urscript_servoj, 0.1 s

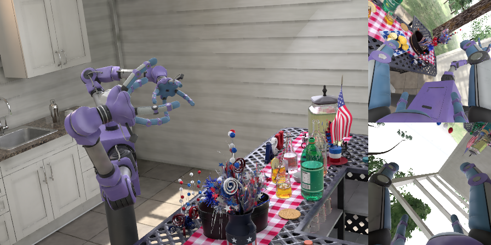R joints 102 94 66 150 -123 -54, 172 -748 730, 95 27 17, -30 93 22, 195, tips 0 -110 179, 110 0 179, 0 109 179, -110 0 179. L joints 24 140 126 8 72 -86, 361 123 471, 12 -90 -42, 32 -37 87, 195, tips 0 110 179, 110 0 179, 0 -110 179, -110 0 179. Camera -18 -2212 1056, 17 94 -28, 97 -21 -9
servoj([1.7796, 1.6468, 1.1592, 2.6256, -2.1491, -0.9351]) # right
rq_move(0) # right
set_thumb([0.000, -0.110, 0.179]) # right
set_index([0.110, 0.000, 0.179]) # right
set_middle([0.000, 0.109, 0.179]) # right
set_ring([-0.110, 0.000, 0.179]) # right
servoj([0.4208, 2.4474, 2.2047, 0.1469, 1.2501, -1.4969]) # left
rq_move(0) # left
set_thumb([0.000, 0.110, 0.179]) # left
set_index([0.110, 0.000, 0.179]) # left
set_middle([0.000, -0.110, 0.179]) # left
set_ring([-0.110, 0.000, 0.179]) # left

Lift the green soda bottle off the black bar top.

servoj([1.7165, 1.6192, 1.1316, 2.6640, -2.0912, -0.9988]) # right
set_index([0.109, 0.000, 0.179]) # right
set_ring([-0.109, 0.000, 0.179]) # right
servoj([0.4203, 2.4463, 2.2045, 0.1468, 1.2499, -1.4970]) # left
